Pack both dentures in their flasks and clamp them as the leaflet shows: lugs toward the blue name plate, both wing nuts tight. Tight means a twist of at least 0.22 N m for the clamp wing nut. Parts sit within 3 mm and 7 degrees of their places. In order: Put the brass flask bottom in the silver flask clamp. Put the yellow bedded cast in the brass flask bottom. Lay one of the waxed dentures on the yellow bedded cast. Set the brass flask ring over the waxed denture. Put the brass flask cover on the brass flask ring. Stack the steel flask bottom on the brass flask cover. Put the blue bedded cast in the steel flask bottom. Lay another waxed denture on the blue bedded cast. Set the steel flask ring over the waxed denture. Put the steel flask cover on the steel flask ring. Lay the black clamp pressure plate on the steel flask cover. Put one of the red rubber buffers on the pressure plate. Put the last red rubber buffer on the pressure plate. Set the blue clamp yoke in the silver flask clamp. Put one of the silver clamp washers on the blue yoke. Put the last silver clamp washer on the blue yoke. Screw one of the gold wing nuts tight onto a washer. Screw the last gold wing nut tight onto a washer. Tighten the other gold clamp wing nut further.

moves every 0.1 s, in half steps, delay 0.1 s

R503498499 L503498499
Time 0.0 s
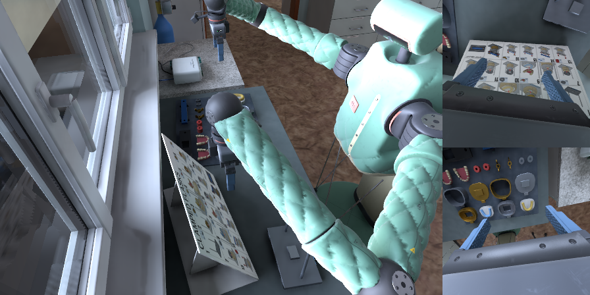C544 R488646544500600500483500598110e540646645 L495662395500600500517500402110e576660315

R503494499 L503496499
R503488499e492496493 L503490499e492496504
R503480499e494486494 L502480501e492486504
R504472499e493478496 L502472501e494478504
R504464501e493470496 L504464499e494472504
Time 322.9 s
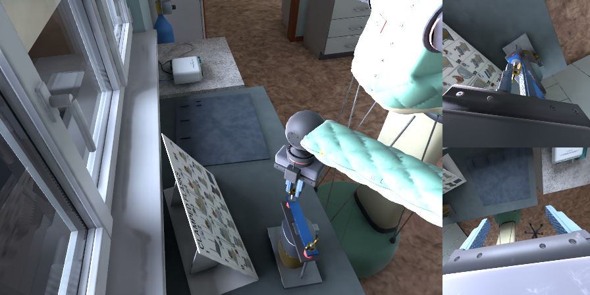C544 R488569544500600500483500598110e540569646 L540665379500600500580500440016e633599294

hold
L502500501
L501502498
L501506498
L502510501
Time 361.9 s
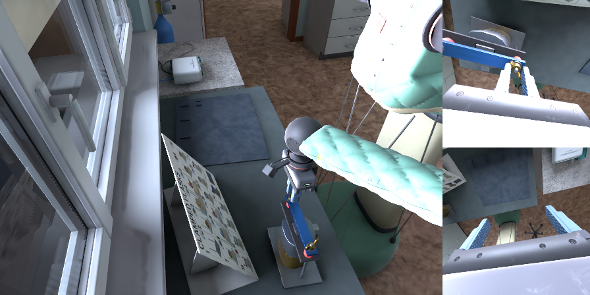C544 R488569544500600500483500598110e540568646 L540669379499600500484500599021e631594293

L504496501500530500500
L504496501500532500500
L504496501500532500500
L504496501498532499500
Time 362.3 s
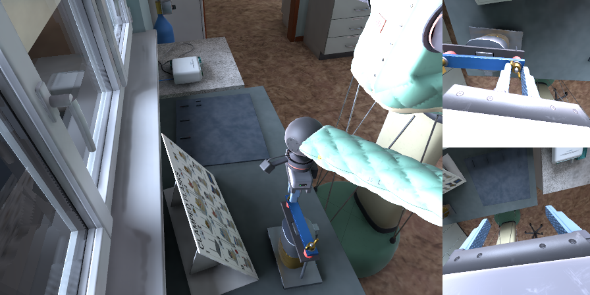C544 R488569544500600500483500598110e540568646 L540669379499600500505500600022e631594293

L504496501498532499496
L502496501500532500500
L502498501500490500500
hold
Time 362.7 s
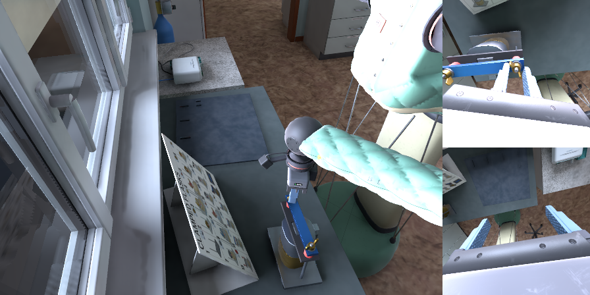C544 R488569544500600500483500598110e540568646 L540669379499600500513500599025e631594293

hold
hold
hold
L502498501500506500504
hold
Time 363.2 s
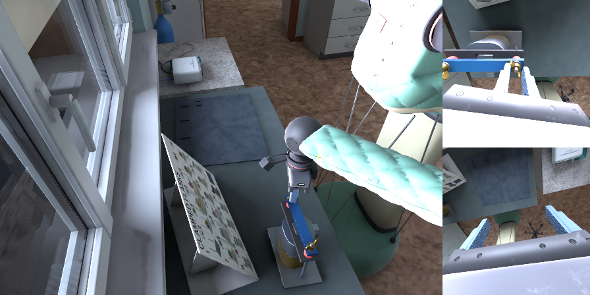C544 R488569544500600500483500598110e540569646 L540669379500600500508500600023e631594293

hold
hold
L502488501500492500500
L502474501500476500500
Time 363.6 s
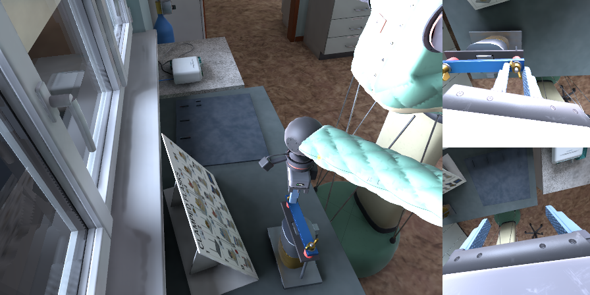C544 R488569544500600500483500598110e540569646 L540669379500600500510500600027e631594293

L502470501500466500500
L502482501500464500500
L502494501500464500500
L502498501500466500500
